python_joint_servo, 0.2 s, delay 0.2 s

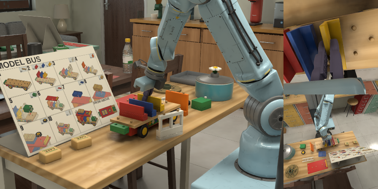R joints -48 27 -61 128 49 35 115, 494 0 104, 33 0 -94, 2 -100 1, 6. Torso joints 433. Camera -273 1010 485, 59 -76 -28, -79 -62 0
arm.servo_j([-0.843, 0.471, -1.057, 2.232, 0.858, 0.602, 2.005])
arm.gripper.move(0.006)
torso.move(0.433)

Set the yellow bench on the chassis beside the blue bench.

arm.servo_j([-0.818, 0.479, -1.027, 2.241, 0.899, 0.584, 1.975])
arm.gripper.move(0.000)
